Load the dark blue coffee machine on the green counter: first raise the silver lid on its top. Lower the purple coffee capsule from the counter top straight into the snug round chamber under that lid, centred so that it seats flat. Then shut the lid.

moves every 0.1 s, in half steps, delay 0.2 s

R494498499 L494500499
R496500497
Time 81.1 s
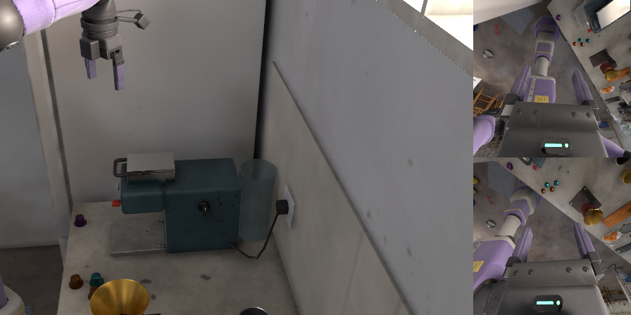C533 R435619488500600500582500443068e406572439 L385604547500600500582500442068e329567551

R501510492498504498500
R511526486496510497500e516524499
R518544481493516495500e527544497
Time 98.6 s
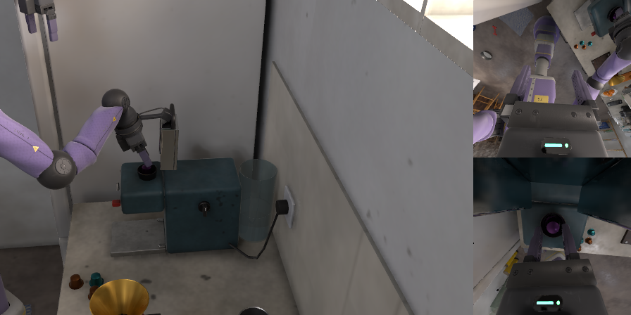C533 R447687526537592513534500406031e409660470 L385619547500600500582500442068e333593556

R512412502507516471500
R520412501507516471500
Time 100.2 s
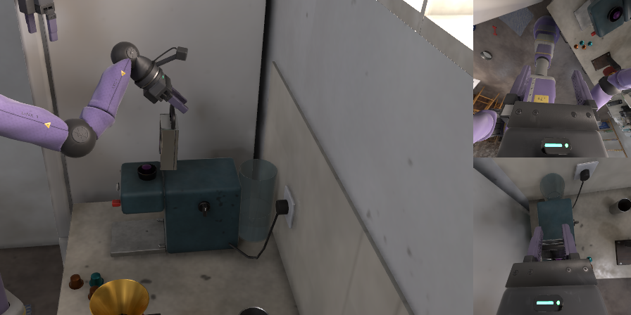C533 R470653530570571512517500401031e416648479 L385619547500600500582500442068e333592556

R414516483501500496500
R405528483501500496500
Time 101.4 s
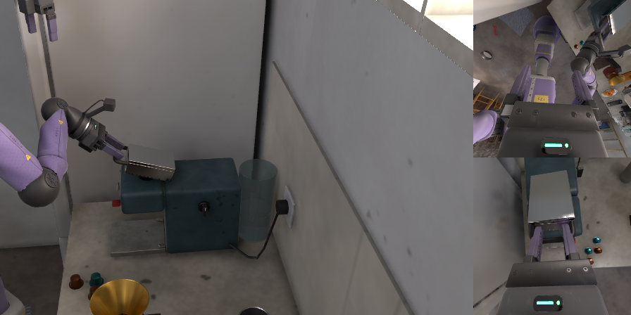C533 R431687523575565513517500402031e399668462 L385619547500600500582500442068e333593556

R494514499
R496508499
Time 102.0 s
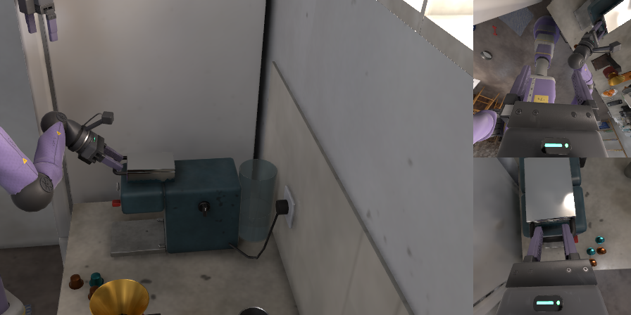C533 R431692523575564513517500402031e397669461 L385619547500600500582500442068e333593556

R496502499
R496504499
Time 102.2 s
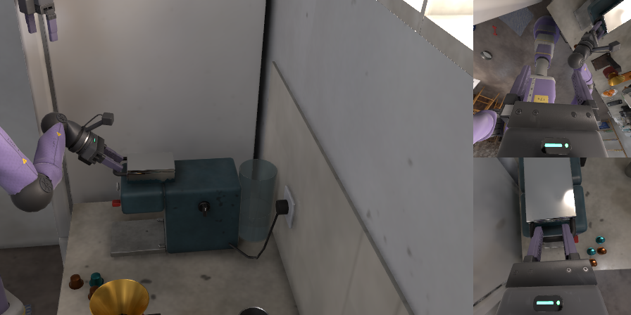C533 R431693523575564513517500402031e397669461 L385619547500600500582500442068e333593556

R496504497
hold
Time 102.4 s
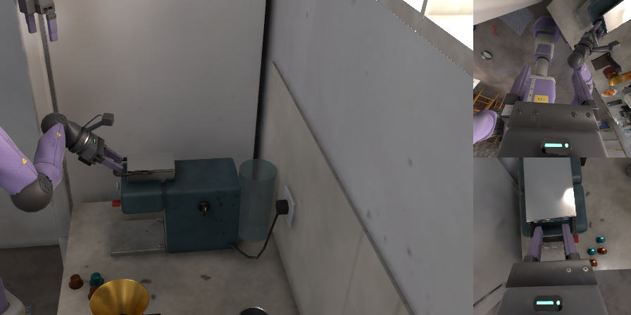C533 R431693523575564513517500402031e397670461 L385619547500600500582500442068e333593556

hold
R498490500
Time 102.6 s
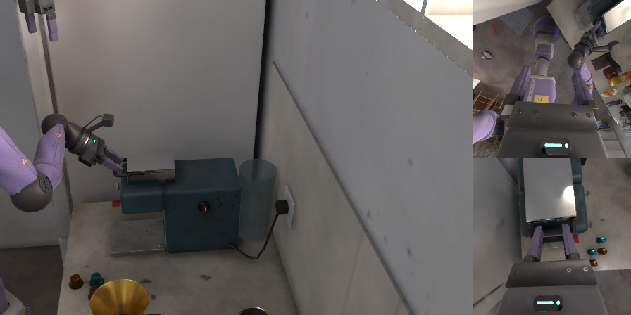C533 R431694523576564513517500402031e397670460 L385619547500600500582500442068e333593556

R496478499
R489468496
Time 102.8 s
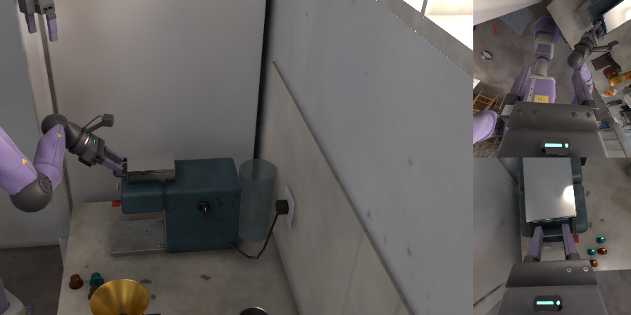C533 R431693523575564513517500402031e397669461 L385619547500600500582500442068e333593556

R482464497
R486476498
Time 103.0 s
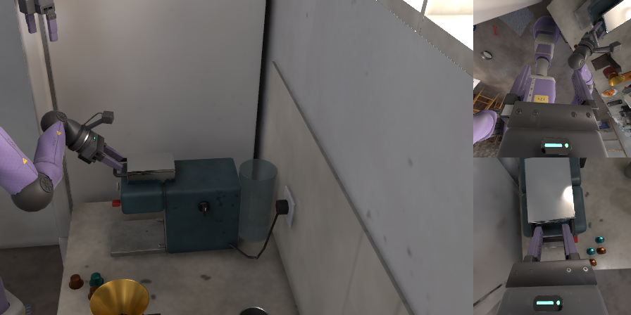C533 R430690522575564513517500402031e397669461 L385619547500600500582500442068e333593556

hold
hold
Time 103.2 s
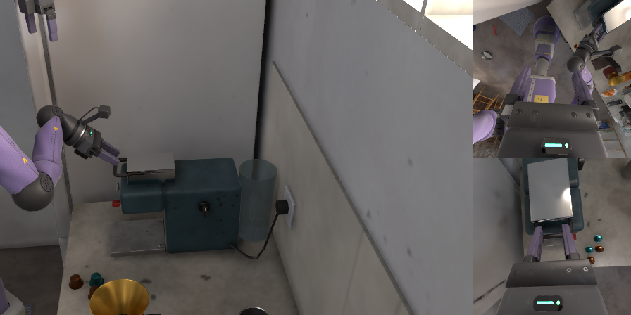C533 R428687522575564513518500402031e398669461 L385619547500600500582500442068e333593556

hold
R486480498499500504537e508494510
R474462496498500510500
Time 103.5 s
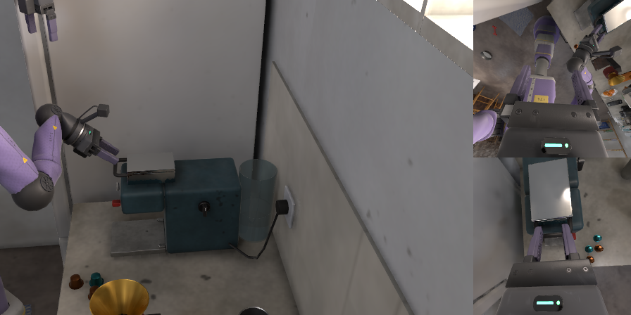C533 R428687522575564513517500402031e398669461 L385619547500600500582500442068e333593556

R472458497498500512500
R474460499498498512500e478518533
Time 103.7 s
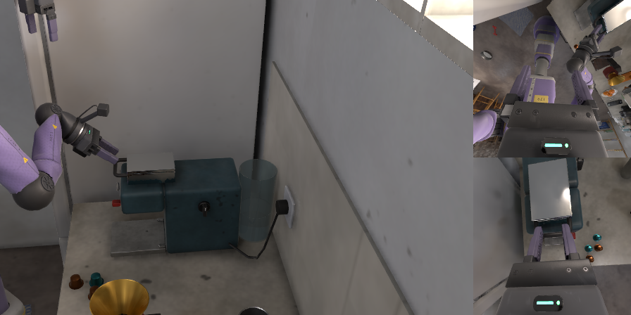C533 R427684522574566513517500402037e399668463 L385619547500600500582500442068e333592556

R475456504500498510500e419546557
R476460496498500510500e374552580
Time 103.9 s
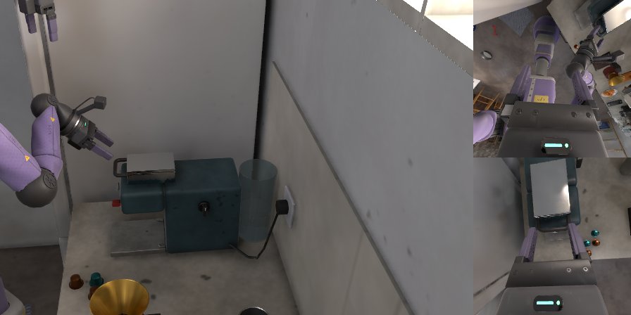C533 R424680522570570513518500402065e397670466 L385619547500600500582500442068e333593556

R477468490496502510500e384530581
R481476493497502508500e423506568
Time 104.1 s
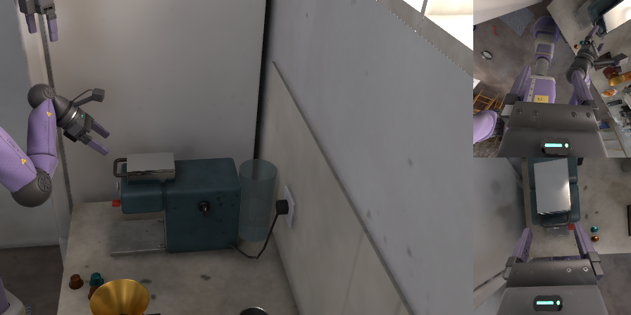C533 R422675522567573514519501402068e383676474 L385619547500600500582500442068e333593556

R489488494497502504500e463498538
hold
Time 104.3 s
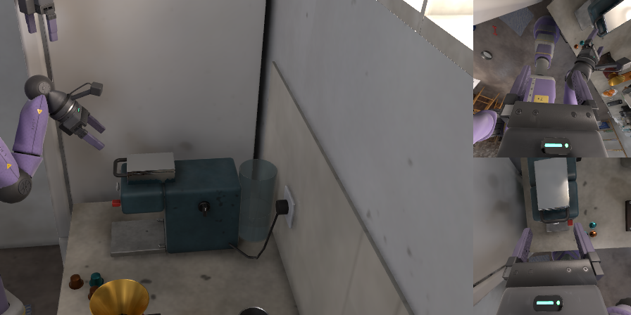C533 R420672521564576513519501402068e374677481 L384619547500600500582500442068e333593556

hold
hold
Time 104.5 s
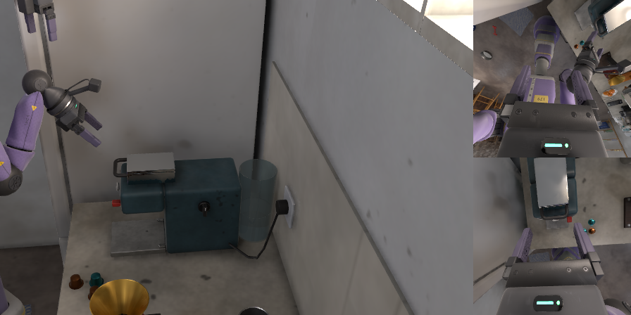C533 R419671521563577512518500402068e372677482 L384619548500600500582500442068e333593556

hold
hold
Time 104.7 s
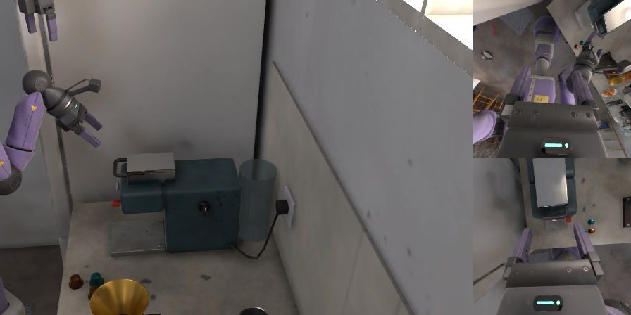C533 R419671521563577512518500402068e372677482 L385619547500600500582500442068e333593556

hold
hold
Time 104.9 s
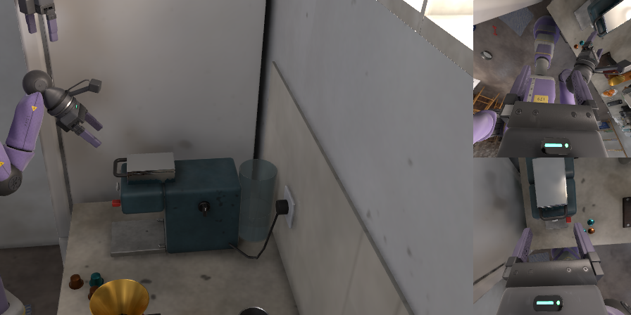C533 R419671521563576512518500402068e372677482 L385619547500600500582500442068e333593556

hold
hold
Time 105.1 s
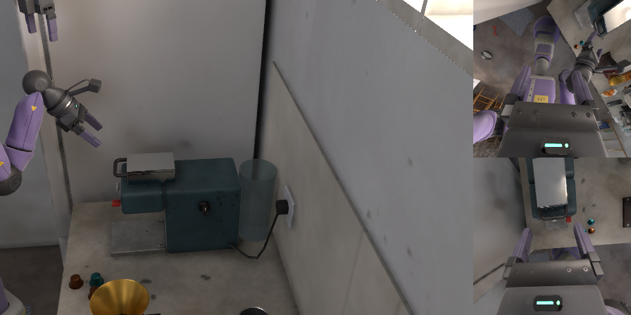C533 R419671521563576512518500402068e372677482 L385619547500600500582500442068e333593556

hold
hold
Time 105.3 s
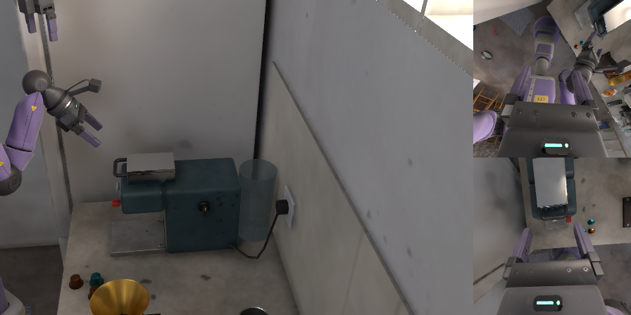C533 R419671521563576511518500402068e372677482 L385619547500600500582500442068e333593556

hold
hold
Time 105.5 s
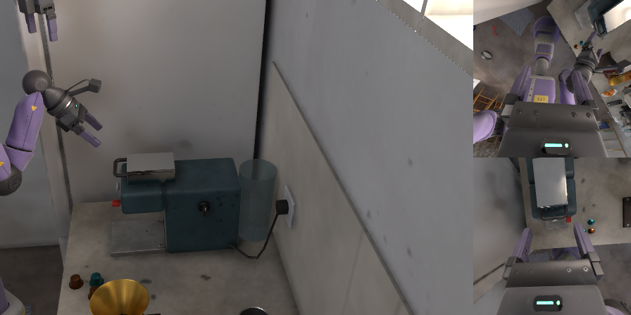C533 R419671521563576511518500402068e372677482 L385619547500600500582500442068e333593556

done
